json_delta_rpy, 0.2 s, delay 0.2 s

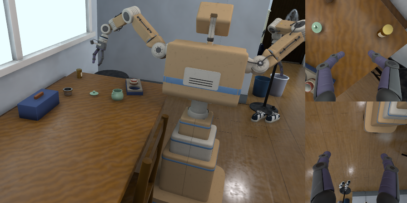R 336 -381 193, -10 0 -100, 0 100 0, 126, tips 0 -74 146, 0 74 147. L 99 750 136, -33 16 -93, 55 84 -5, 60, tips 0 39 146, 0 -38 146. Base. Camera -1460 -138 698, 87 26 -43, 32 -95 7

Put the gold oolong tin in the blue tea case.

{"left": {"position": {"x": -0.3, "y": 37.3, "z": -2.0}, "rotation": {"roll": 1.3, "pitch": 0.4, "yaw": -7.8}}}
